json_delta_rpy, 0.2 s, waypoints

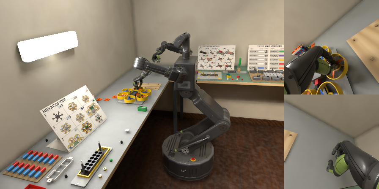R 399 -393 1009, 1 0 -100, 94 -34 1, 11, tips 17 29 106, 18 65 108, 6 44 74, -10 40 66, -21 39 59. L 465 33 883, 5 1 -100, -100 -7 -5, 3, tips 19 -37 124, 23 -52 125, 6 -57 125, -10 -40 61, -21 -39 56. Base. Camera -224 1730 1590, 33 -86 -39, -94 -33 -8

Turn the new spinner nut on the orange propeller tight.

{"right": {"position": {"x": 0.3, "y": -0.3, "z": -0.2}, "thumb": {"thumb_x": 0.0, "thumb_y": -0.2, "thumb_z": 0.0}, "index": {"index_x": -0.5, "index_y": -0.5, "index_z": -0.1}, "middle": {"middle_x": -0.1, "middle_y": 0.0, "middle_z": -0.6}, "ring": {"ring_x": 0.0, "ring_y": 0.0, "ring_z": -0.3}, "little": {"little_x": 0.2, "little_y": 0.0, "little_z": 0.1}}, "left": {"position": {"x": -2.8, "y": 1.3, "z": -0.1}, "rotation": {"roll": -0.3, "pitch": 0.4, "yaw": -26.0}, "grip": 0.00, "thumb": {"thumb_x": -5.0, "thumb_y": -11.0, "thumb_z": -4.0}, "index": {"index_x": -0.7, "index_y": 5.0, "index_z": -2.5}, "middle": {"middle_x": -0.1, "middle_y": 4.3, "middle_z": -2.2}, "ring": {"ring_x": 0.0, "ring_y": 0.0, "ring_z": -3.0}, "little": {"little_x": 0.5, "little_y": -0.7, "little_z": -1.4}}, "base": {"forward": 0.0, "left": -0.1, "turn_left": 0.0}}
